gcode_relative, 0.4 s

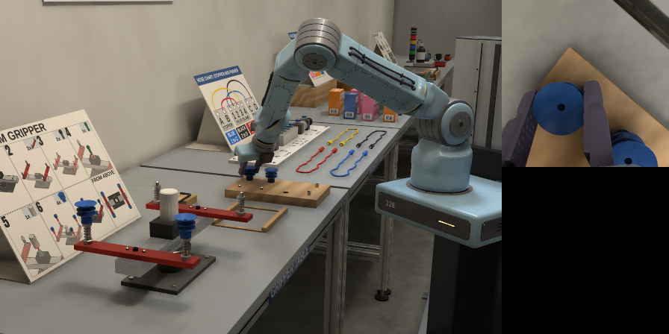R 342 -433 30, -4 -49 -87, -100 7 1, 37. Base. Camera 1389 1082 511, -55 -80 -25, -83 56 1

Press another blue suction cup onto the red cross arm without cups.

G91 G1 X3.7 Y2.7 Z36.0 A0.0 B0.1 C0.2 S0.0
